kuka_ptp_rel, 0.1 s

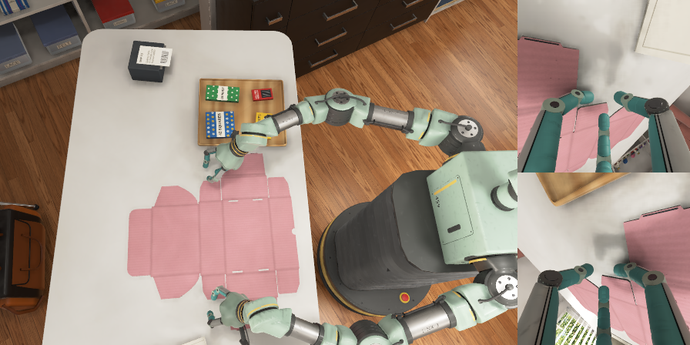R joints 84 24 -79 50 -125 69 53, 785 -209 888, 55 15 -82, -62 73 -28, 35, tips 0 -26 146, 22 13 147, -22 13 147. L joints 78 22 -61 50 -143 83 44, 774 216 888, 50 -13 -85, 64 72 26, 35, tips 0 26 147, 22 -12 147, -22 -12 147. Torso joints 284. Base. Camera 746 258 2100, -9 -35 -93, -100 5 8

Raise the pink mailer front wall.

R: PTP_REL {A1 -0.14, A2 0.29, A3 -0.07, A4 0.62, A5 -0.15, A6 -0.02, A7 0.40}
R: GRIP(35.7)
L: PTP_REL {A1 -0.20, A2 0.30, A3 -0.08, A4 0.74, A5 -0.10, A6 0.15, A7 0.37}
L: GRIP(35.7)
